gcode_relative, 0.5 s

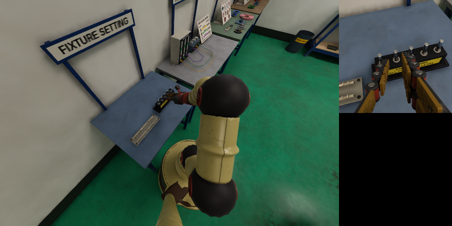R 499 -199 183, 77 10 -62, 10 -99 -3, 24. Camera 29 148 887, 42 -32 -85, -60 -80 0

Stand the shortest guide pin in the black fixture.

M2
